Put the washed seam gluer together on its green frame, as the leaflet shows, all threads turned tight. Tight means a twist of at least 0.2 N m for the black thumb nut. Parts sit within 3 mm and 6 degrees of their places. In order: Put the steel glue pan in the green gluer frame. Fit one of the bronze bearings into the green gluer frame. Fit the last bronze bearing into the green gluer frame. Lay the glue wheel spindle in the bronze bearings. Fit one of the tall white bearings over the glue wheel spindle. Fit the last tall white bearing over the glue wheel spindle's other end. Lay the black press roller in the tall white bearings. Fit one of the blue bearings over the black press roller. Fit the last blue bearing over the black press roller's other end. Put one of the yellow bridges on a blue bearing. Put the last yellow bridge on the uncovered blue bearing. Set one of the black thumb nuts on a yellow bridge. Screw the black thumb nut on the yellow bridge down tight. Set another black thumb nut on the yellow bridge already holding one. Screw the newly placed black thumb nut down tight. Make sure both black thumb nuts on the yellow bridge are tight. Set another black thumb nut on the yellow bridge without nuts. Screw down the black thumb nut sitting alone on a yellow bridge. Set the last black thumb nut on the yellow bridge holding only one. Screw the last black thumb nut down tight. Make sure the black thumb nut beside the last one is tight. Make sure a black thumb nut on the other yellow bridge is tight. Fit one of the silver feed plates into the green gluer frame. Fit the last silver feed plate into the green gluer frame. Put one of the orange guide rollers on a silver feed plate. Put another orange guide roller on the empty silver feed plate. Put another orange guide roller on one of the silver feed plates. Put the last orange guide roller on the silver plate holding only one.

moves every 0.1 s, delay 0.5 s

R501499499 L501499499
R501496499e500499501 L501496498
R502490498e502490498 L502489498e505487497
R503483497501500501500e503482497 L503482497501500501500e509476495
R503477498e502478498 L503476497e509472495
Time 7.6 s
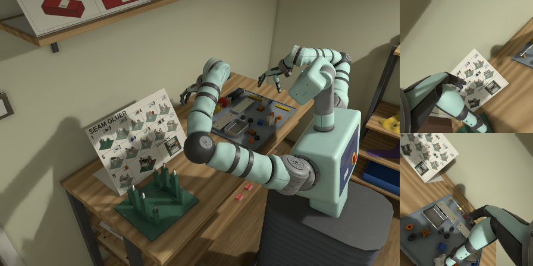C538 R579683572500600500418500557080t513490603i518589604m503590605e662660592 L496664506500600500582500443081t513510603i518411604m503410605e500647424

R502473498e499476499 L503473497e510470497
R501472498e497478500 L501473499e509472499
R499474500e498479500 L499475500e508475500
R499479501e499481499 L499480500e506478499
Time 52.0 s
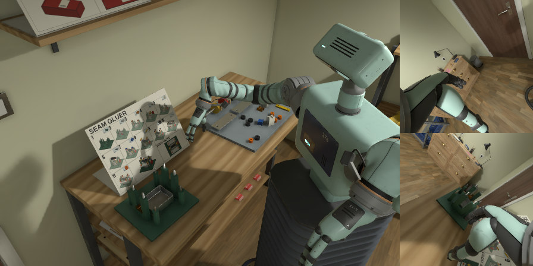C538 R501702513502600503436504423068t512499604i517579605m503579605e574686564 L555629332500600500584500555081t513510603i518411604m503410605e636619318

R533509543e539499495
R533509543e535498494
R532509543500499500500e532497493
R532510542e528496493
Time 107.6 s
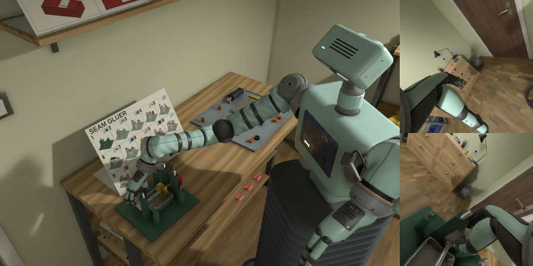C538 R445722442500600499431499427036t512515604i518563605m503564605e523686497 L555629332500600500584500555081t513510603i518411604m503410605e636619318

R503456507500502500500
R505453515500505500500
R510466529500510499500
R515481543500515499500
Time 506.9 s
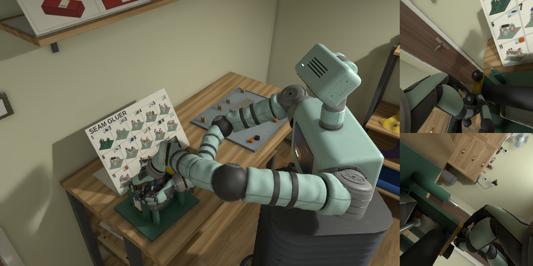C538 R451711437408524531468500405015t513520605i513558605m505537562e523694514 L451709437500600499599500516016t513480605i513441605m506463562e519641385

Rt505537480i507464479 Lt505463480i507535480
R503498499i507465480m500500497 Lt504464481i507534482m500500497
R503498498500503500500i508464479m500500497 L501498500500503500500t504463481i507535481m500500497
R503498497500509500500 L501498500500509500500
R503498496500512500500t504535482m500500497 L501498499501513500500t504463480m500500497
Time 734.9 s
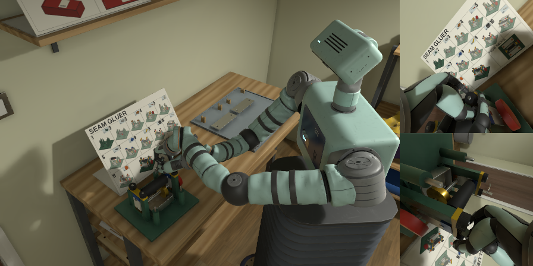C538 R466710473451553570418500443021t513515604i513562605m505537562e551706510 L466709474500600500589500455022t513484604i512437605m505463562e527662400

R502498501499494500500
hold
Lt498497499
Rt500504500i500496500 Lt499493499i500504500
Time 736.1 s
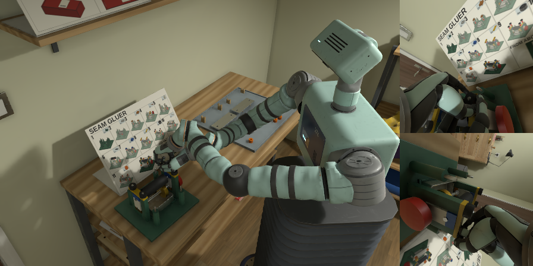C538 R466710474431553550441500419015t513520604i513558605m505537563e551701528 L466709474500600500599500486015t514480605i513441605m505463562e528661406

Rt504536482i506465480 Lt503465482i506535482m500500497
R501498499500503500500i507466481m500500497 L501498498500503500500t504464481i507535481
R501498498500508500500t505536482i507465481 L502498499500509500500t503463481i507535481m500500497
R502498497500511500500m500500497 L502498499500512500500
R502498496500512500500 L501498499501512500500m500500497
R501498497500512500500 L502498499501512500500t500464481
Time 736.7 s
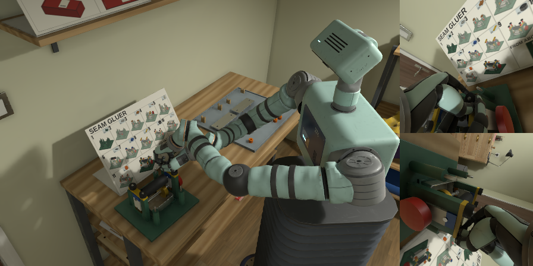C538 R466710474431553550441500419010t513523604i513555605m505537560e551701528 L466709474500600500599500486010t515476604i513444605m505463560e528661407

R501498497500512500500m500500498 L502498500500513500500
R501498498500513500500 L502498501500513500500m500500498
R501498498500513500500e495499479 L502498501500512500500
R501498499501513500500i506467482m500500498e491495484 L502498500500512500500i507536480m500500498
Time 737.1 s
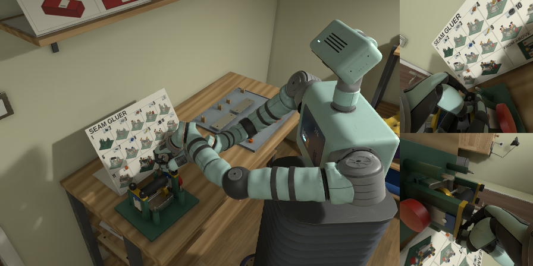C538 R466710474439553559430500428010t512523604i513554605m505537557e551704521 L465709474500600500596500472009t518476605i513445605m505463557e527662403

R501498499501513500500 L502498500500512500500t497471487i506530486m500500498
R501498499500513500500 L502498500500512500500m500499498
R501498499500513500500t508537481m500500498 L502498500500513500500t497468484i507533483
R501498499501510500500 L502498500500509500500t497465481i507536479
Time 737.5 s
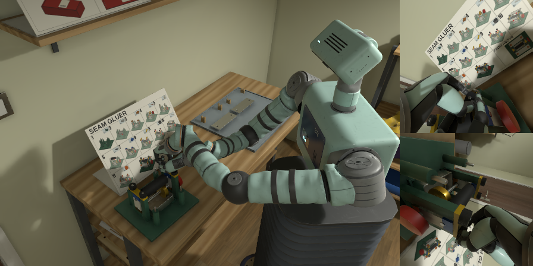C538 R466710473451553569418500442010t511523604i513554605m505538556e551705511 L465709474500600499589500454009t517475604i512445605m505463555e527662400

L502498500501504500500
hold
hold
Rt506528489i504476490 Lt498474489i505527488
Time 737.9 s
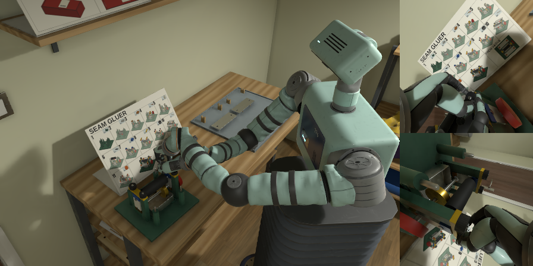C538 R466710473465553577409500458010t511523604i514554605m505538554e549704503 L465709474500600499579500438009t518475604i512445605m505462552e527663399

Rt502509498i501492498 Lt498492498i501509498
Rt500499500i501500500 Lt500501500i500499500
Rt500499500i501501500 Lt499501500i500499500
Rt500499500i500502500 Lt499501500i500499500
Rt500498500i500501500 L502499500t499502500i500499500
Rt501493499i500506500m500500502 Lt498508500i500494500m500501502
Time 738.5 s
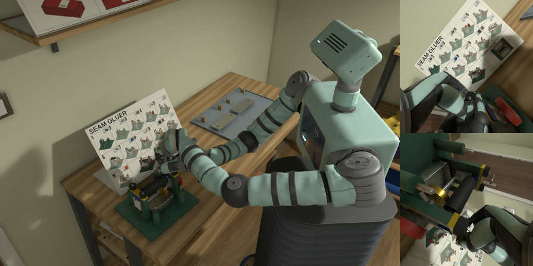C538 R466710473467553578408500461011t511522604i513554604m505538553e549704501 L465709474500600500577500436009t518475604i512444605m505462552e527663398

Ri500508500m500499505 Lt496509500i501493500m500501506
Rt501497500i499507500 Lt495508500i501496500m500501507
Ri499501500m500499507 Lt496502500i500501500m500501506
R501498500499498500500t501501500 L501498499500498500500i500502500m500500504
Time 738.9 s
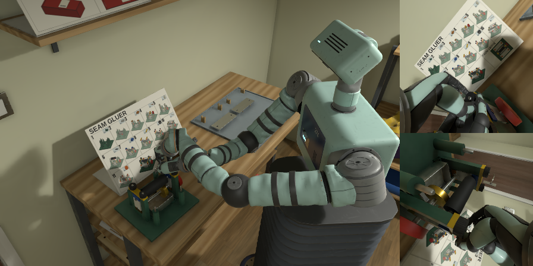C538 R466710473467553579408500462014t511520604i514557605m505538553e549704501 L466709474500600500577500436013t518477604i512442605m505462552e527663399

R502498501499492500500t501501500m500500502 L501498500500491500500t499498500m500500503
R503499502500485500500m500500502e500500529 L502498500500485500500e499495504
R503499502500482500500m500500502 L502498500500483500500
R503498502500482500500m500500503 L501498500499482501500t499500500
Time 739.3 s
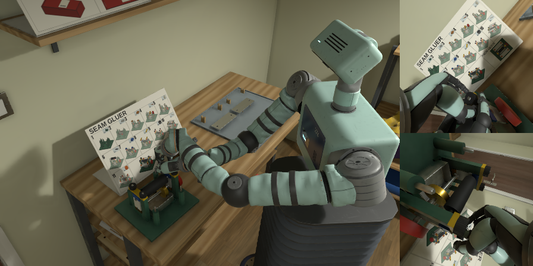C538 R466710473468553579407500462024t512514604i513565605m505537558e549704501 L466709474500600500577500436023t514486604i513436605m505463558e527663399

R503499501500482500500 L501498499499482501500
R503499501500481500500 L501498499500482500500t498500500
R502499501500481500500 L501498499501482500500
R502498502500484500500e498486533 L501498499500484500500
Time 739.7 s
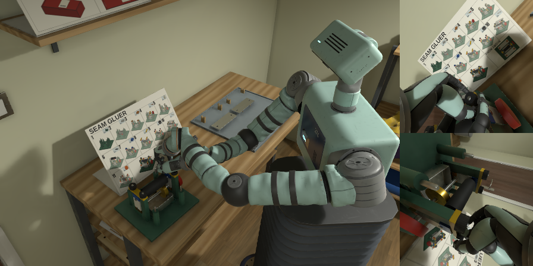C538 R466710473456553572415500448022t512515604i513563605m505537561e549704511 L466709474500600500586500449021t514484605i513437605m505464562e526662400

R502498501500490500500m500499500 L501498499500491500500
hold
hold
Rt500503500i500497500m500500499 Lt499496500i500504500
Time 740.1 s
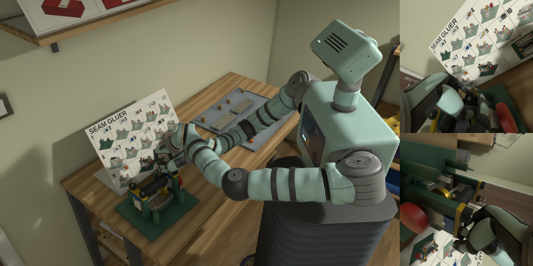C538 R466710473438553558432500427022t512515604i513563605m505537564e550701525 L466709474500600500597500475021t513484605i513437605m505464562e527661404

Rt500504500i500496500 L502498498t500495500i500505500
Ri500496500 Lt500495500i500505500
Rt500504500i500496500 Lt500495500i500506500
Ri500496500 L501498499500500500500t499495500i500506500
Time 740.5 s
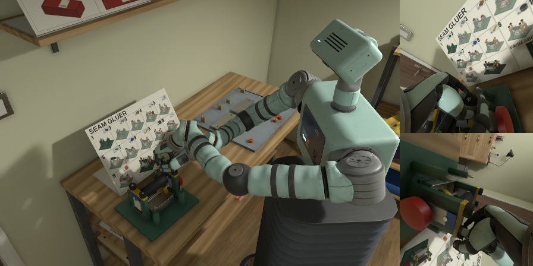C538 R466710474431553550441500419022t512515604i513563605m505537563e549699530 L466709474500600500599500486021t513484605i513437605m505464562e528661406

Rt500503500i500496500 Lt499495500i500501500
Rt500503500i500496500 Lt499494499
Rt500499500i500499500 Lt500490497i502512497
Rt501514496i502485495m500499498 Lt501477491i504527489m500500498
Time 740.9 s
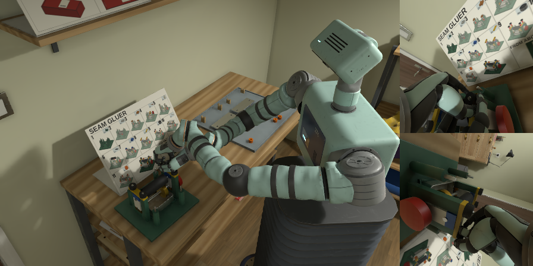C538 R466710474432553550441501419017t513519604i513560605m505537563e549699530 L466709474500600500599500486016t513481605i513442605m505464562e528661406

Rt503528489i505472488m500500497 Lt503465483i507538480m500500497
R502498499500501501500t505536482i507465481 L502498499500501500500t503463481i506538478
R502498499500506501500i507467482m500500497 L502498500500506500500m500500497
R501498498500510500500t505536482i507466481m500500497 L502498499500511500500
R501498498500512500500 L502498499500512500500t501470487i506531485m500500497
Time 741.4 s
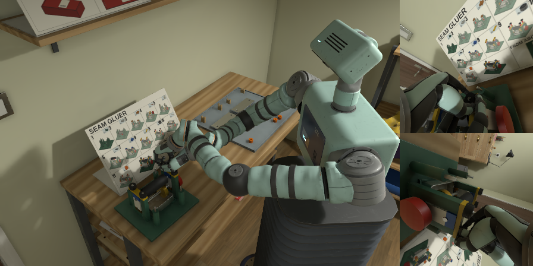C538 R466710474432553550441501419013t513521604i513557606m505537563e549699530 L466709474500600500599500486011t514477605i513443606m505464562e528661406

R501498498500513500500m500500497 L502498499500512500500
R501498499500513500500 L502498499501512500500t500467484i507534482m500500497
R501498498500512500500 L502499500501512500500t500464481i508537478
R502498497501513500500m500500498 L503498500500513500500m500500498
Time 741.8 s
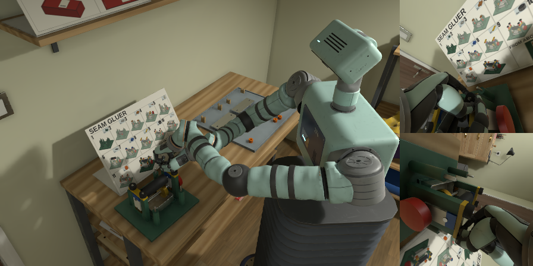C538 R466710474434553554437500422010t512523604i513554605m505538559e549700526 L465709474500600499598500481009t515476604i513445605m506464558e527661405

R502497497501513500500 L503498500500513500500t498464481m500499498
R501497497500513500500 L502498499500512500500t497468484i507534481
R501498497500513500500t508536481m500500498 L502498499500512500500t496473488i506530485
R501498498501513500500 L502498499500512500500t495476491i505527488m500499499
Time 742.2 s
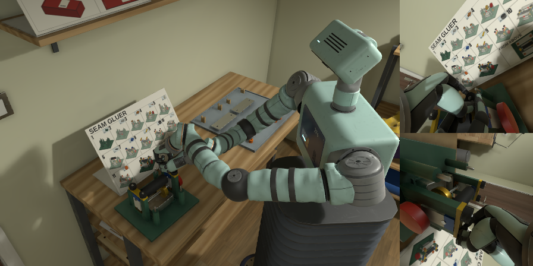C538 R466710474445553564424500435010t511523604i513554605m505538556e550703517 L465709474500600500593500463009t518476604i513446605m506463555e527662401

R501498499501512500500 L502498499500511500500t496473488i506530485
L503498500500507500500t497469486i507534483
R503498499500503500500i506468482m500500499 Lt497466483i508536479
Lt497465482i508538478
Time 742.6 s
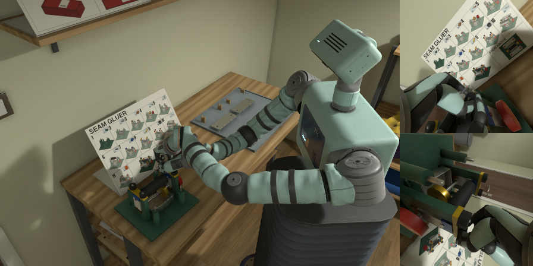C538 R466710473456553572415500448010t511523604i513554605m505538555e549704509 L465709474500600500586500448009t518476604i512445605m506463553e527662400

Li508538477
R502498500500500500500
hold
hold
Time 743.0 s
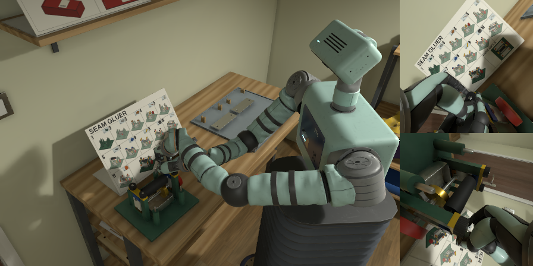C538 R466710473466553578408500461010t510523604i514553604m505538554e549704501 L465709474500600500577500436010t518475604i512445605m506462552e526662399

Rt510537481i506469483
R502498500500500500500
Lt496465482
hold
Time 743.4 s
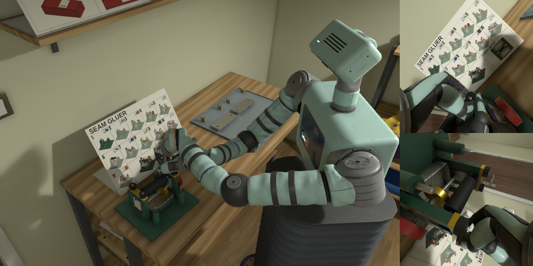C538 R466710473466553577408499460010t510522604i514553604m505538553e549704502 L465709474500600500577500436009t518475604i512445605m506462552e526662399

hold
Rt509536483i505471486 Lt499469485i507535480
R502498500500502500500t504517495i502486495 Lt497485495i503518494
R502498500501503500500t500499500i499500500 Lt499500500i500499500
R502498500501503500500i500501500 Lt500501500
Rt500499500i500501500 Lt500502500i500499500
R502498501t500499500i500501500 L502499500t500502500i501499500
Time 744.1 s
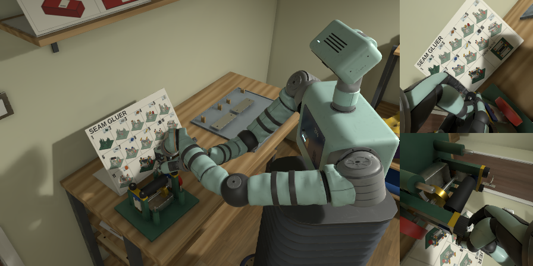C538 R466710473465553577409499459011t511522604i513553604m505538553e549704502 L465709474500600500577500436009t518475604i512445605m506462552e527662399

Rt500497500i500502500 Lt500504500i501498500
Rt501493499i500507500m500499504 Lt497509500i500494499m500501504
Rt502494500i500509501m500498506 Lt495509500i500495499m500501505
Rt502498500i500506500m500499506 Lt495506500i500498500m500500505
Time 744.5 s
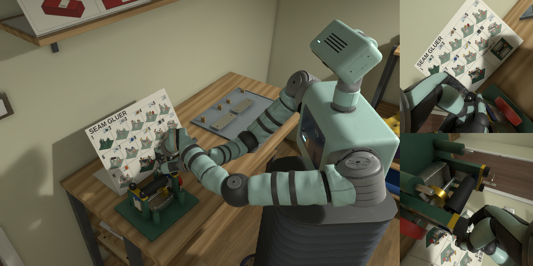C538 R466710473467553578408500462014t510520604i513556605m505538553e549704501 L466709474500600500577500436012t518477604i512442606m506462552e527662399

Ri500501500m500500505 Lt497501500m500500505
R501498500500495500500t501502500i500498500m500500504 L501498499500494500500t499499500m500500504
R502498500500487500500 L501498499500487500500t499498500m500501504
R503499501500483500500m500500503 L501498500500483500500
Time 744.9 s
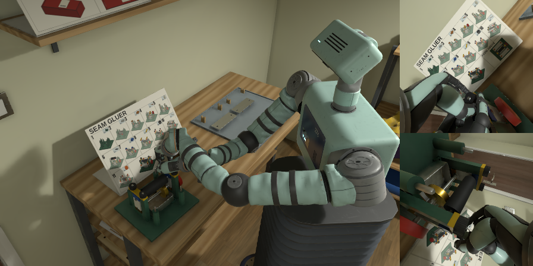C538 R466710473468553579407500462022t511515604i513563605m505537556e549704501 L466709474500600500577500436022t516484604i513437605m506463555e527662399

R503499502500482500500 L502498500500482501500
R503499502500481500500 L502498500500482501500
R503498502500481500500 L501498500500482500500
R503498501500482500500 L501498499500482500500t498499501
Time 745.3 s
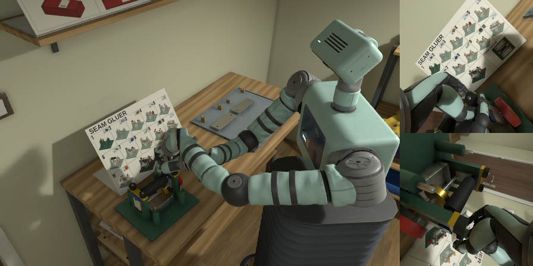C538 R466710473461553575411500454022t513515604i513563605m505537561e549704505 L466709474500600500582500443022t513485604i513437606m506463561e527662399

R502499501500482500500e498486535 L501498499500482500500
R502499501500487500500 L501498499500488500500
Lt499499500
Rm500499499 Lt499499499
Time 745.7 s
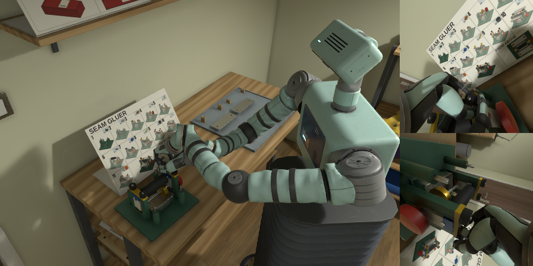C538 R466710473444553564425500434021t513516604i513563605m505537563e550704516 L466709474500600500594500465021t513484604i513437606m506464562e527662401

L501498497500500500500t499495499i500502500
Rt500504500i500496500 Lt500493500i500506500
Rm500500499 Lt500494500i500506500
Rt500504500i500496500 Lt500495500i500506500
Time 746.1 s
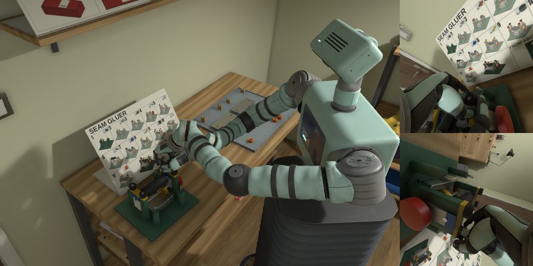C538 R466710474431553550441500419021t513516604i513563605m505537564e550699529 L466709474500600500599500486021t512484605i513437606m506464562e528661407

Rt500504500i500496500 Lt499494500i500506500
Ri500496500 Li500501499
Rt500503500i500496500 Lt500490497i502512497
Rt500501500i500498500 Lt502476491i505525490m500500498
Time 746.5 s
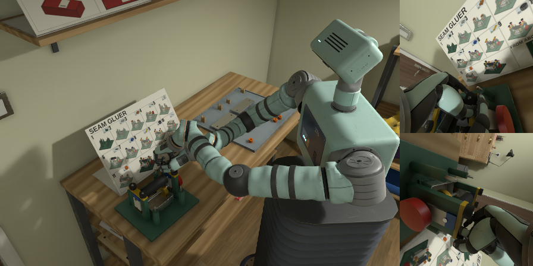C538 R466710473432553550441500419018t513518604i513560605m505537563e550699529 L466709474500600500599500486015t513480605i513442606m506464562e528661407

Rt501516496i502484495m500499498 Lt504464482i507536481m500500497
Rt503529488i505472487m500500497 Lt504463480i508537479
Rt504536482i506465481m500500497 Lt503463480i508537479m500500497
R501498499500503500500i507467481m500500497 L502498499500504500500
R501498498500508500500t505536482i507465481 L502498499500509500500t501470486i506531485m500500497
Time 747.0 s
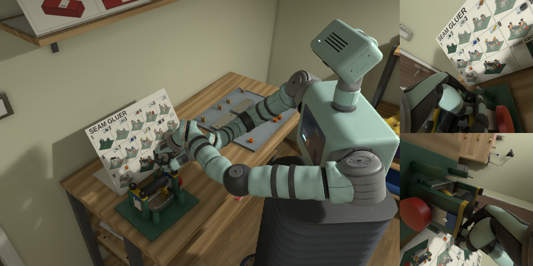C538 R466710474431553550441500419013t513521604i513556606m505537562e550699529 L466709474500600500599500486010t514477605i512445605m506463561e528661407

R501498498500512500500m500500497 L501498499500511500500t500476490i505526489
R500498498500513500500 L501498499501512500500t500472488i506530486m500500497
R500498498500512500500 L502498500501512500500t500468485i507533483
R500498499500512500500t505537480i506467481m500500498 L502498501500512500500t500465482i507536480m500500498
R500498500500513501500 L502498501500513500500t501464481i508538478m500499498
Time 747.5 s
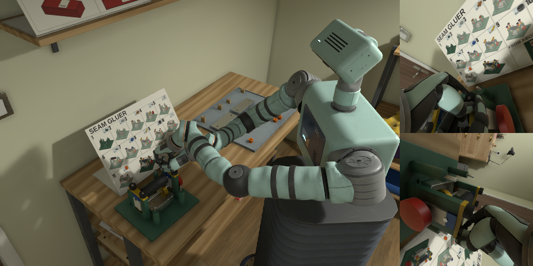C538 R466710474434553554437500422010t512523604i513554605m505537559e550701526 L466709474500600499598500480009t515476604i512445605m506463557e528662405

R500498500500513501500 L502498502500513500500
R500498501500512500500t507538480i506468482m500500498 L503498502500513500500
R500498501500512500500 L503498502500513499500
R500498502501513500500 L503498503500513499500
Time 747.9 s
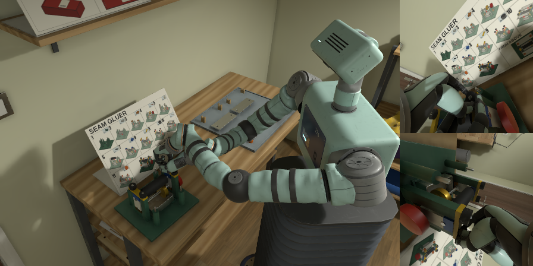C538 R466710473446553565424500435010t512522604i514553605m505538557e550704516 L465709473500600500593500463009t516476604i512445605m506463554e527662402

R500498502501513500500i506470483m500500498 L504498504500512500500
R500498504500509500500 L504498504500509500500t497465482
hold
R500499506
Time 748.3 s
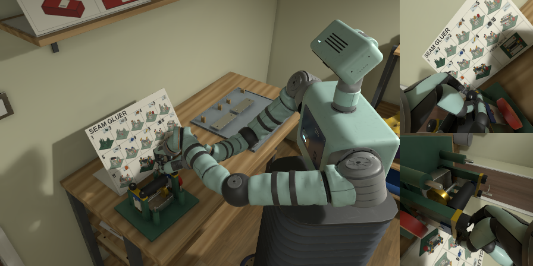C538 R466710472458553574413500451011t511522604i514552604m505538555e550704506 L465709473500600500584500446008t518475604i512445605m506462553e527663399

R500499506500500501500
Lt499467483
R502498503500500500500 L502498502500500500500
hold
